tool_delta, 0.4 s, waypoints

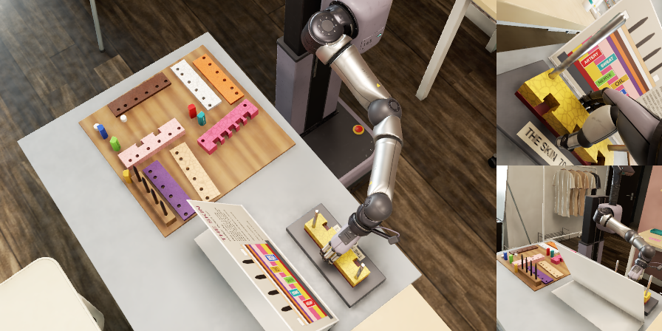R 216 1515 487, -3 100 4, -81 0 -59, 64, tips 13 1 105, 17 78 106, 3 77 106, -11 78 102. Base. Camera 1576, -2 90 45, 100 2 0

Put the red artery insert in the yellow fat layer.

R460504431500499500483t500511500i500489500m500489500r500489500 B500500501
